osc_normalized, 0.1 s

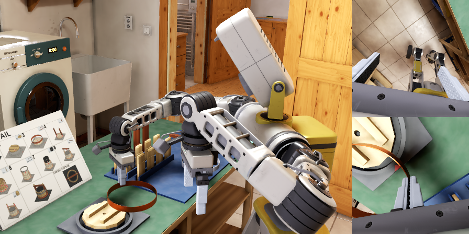R 463 -269 914, 0 -1 -100, 34 -94 0, 2. L 330 247 1151, 0 0 -100, 0 -100 0, 110. Base. Camera 537 1050 1638, -18 -92 -34, -98 19 2

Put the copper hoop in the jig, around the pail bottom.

[0.095, 0.052, 0.015, 0.000, 0.010, -0.267, 1.00, 0.000, 0.000, 0.000, 0.000, 0.000, 0.000, -1.00, 0.000, 0.000, 0.000]
